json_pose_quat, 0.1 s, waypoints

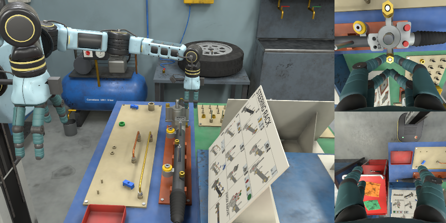R 308 -361 411, 0 0 -100, 0 100 0, 112, tips 19 -66 131, 19 66 131, -19 66 131, -19 -66 131. L 621 308 146, 0 -1 -100, 4 100 -1, 8, tips 18 11 130, 19 -13 130, -19 -5 130, -19 4 130. Base. Camera 594 -893 757, -5 88 -47, 100 6 0
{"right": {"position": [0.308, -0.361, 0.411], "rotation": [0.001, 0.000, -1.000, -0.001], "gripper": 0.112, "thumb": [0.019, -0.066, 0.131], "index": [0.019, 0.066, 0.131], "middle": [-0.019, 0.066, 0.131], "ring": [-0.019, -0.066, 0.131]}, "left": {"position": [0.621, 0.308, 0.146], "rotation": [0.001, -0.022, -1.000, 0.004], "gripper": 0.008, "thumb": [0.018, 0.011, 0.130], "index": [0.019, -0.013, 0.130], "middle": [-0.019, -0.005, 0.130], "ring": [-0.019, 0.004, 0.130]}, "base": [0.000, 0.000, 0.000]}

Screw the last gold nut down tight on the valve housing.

{"right": {"rotation": [0.000, 0.000, -1.000, -0.001]}, "left": {"position": [0.621, 0.301, 0.147], "rotation": [0.001, -0.176, -0.984, 0.001], "gripper": 0.000, "thumb": [0.019, -0.017, 0.112], "index": [0.018, 0.029, 0.097], "middle": [-0.019, 0.034, 0.095], "ring": [-0.019, -0.036, 0.094]}}
